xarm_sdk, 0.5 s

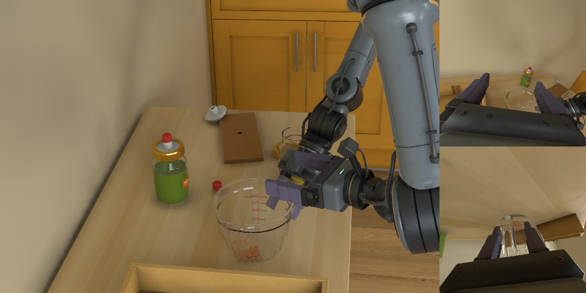R 212 -112 60, 40 60 -69, -83 56 0, 47. L 180 79 278, 91 -39 -10, -39 -92 0, 94. Base. Camera 57 1165 1003, 19 -83 -52, -98 -19 -5
right.set_servo_cartesian([212.3, -112.1, 59.8, -180.0, 46.6, -123.8])
right.set_gripper_position(427)
left.set_servo_cartesian([180.2, 79.4, 278.0, 178.9, -84.1, -22.0])
left.set_gripper_position(850)
base.move(0.0, 0.0, 0.0)

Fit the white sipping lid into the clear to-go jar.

right.set_servo_cartesian([197.0, -135.5, 88.1, -179.9, 46.3, -123.5])
left.set_servo_cartesian([180.2, 79.4, 278.3, 178.9, -84.1, -22.0])
base.move(-0.1, -0.2, 0.0)
